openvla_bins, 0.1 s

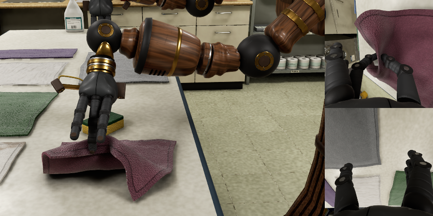R -200 -228 1330, 1 93 37, 8 37 -93, 126, tips 0 -75 145, 23 74 147, 0 74 147, -23 74 147. L -136 73 777, -5 96 -28, -5 28 96, 2, tips 0 13 144, 23 -88 141, 0 -6 147, -23 -84 142. Camera 433, -1 -93 -37

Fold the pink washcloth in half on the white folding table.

128 128 128 128 128 128 255 128 128 128 128 128 128 128 128 128 128 128 128 128 124 133 113 130 127 0 128 128 128 128 129 129 128 128 128 128 130 129
